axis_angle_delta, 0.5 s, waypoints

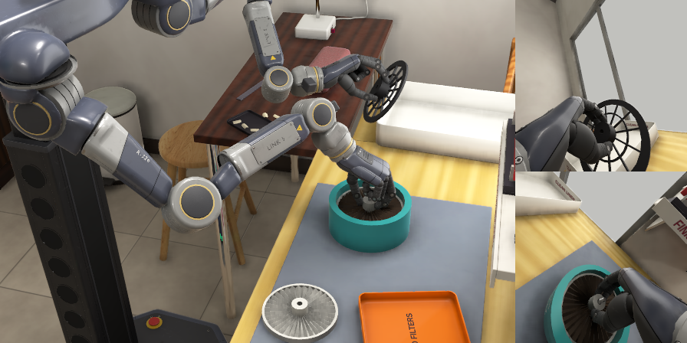R 569 114 83, 0 0 -100, 98 20 0, 21, tips 15 29 124, 24 65 125, 6 64 125, -10 40 62, -21 40 56. L 516 394 196, 78 24 -58, -34 -61 -72, 32, tips 14 -22 125, 24 -68 125, 6 -69 125, -10 -43 56, -22 -42 51. Base. Camera 818 -1032 972, -33 75 -57, 93 36 -6

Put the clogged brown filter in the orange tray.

right position: 0.0 0.0 1.1; rotation: 0.47 -0.80 -0.38 0.1; gripper: 0.6; thumb: 0.4 3.0 -1.1; index: -0.2 -1.6 -0.5; middle: -0.1 -1.4 -0.6; ring: 0.0 0.1 -0.5; little: 0.0 0.1 -0.3
left position: 0.0 0.0 0.1; gripper: 1.7; thumb: 0.2 -1.7 -0.4; index: -0.1 0.9 -0.2; middle: 0.0 0.9 -0.3; ring: 0.0 0.1 0.0; little: 0.0 0.0 0.0
base: 0.0 0.0 0.0
